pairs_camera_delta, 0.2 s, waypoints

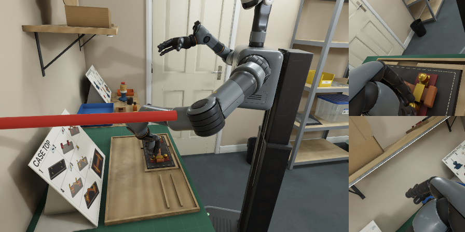R -28 -352 1131, -52 64 -56, -82 -21 53, 96, tips 17 -13 122, 29 106 123, 6 107 125, -18 107 121. L -101 182 1027, -5 93 38, -45 32 -84, 7, tips 17 -36 123, 25 -58 125, 6 -60 124, -13 -41 62. Base. Camera 1440, 5 -92 -38

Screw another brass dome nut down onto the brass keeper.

R: position x=-1 y=+0 z=+0 rotation rx=+0.0 ry=+0.0 rz=+0.0 | L: position x=-2 y=+1 z=+1 rotation rx=-1.3 ry=+26.1 rz=+10.1 grip=-7 thumb thumb_x=+0 thumb_y=-6 thumb_z=-2 index index_x=+0 index_y=+6 index_z=-2 middle middle_x=+0 middle_y=+3 middle_z=-1 ring ring_x=+0 ring_y=+0 ring_z=+0 | base forward=+0 left=+0 turn_left=+0.0
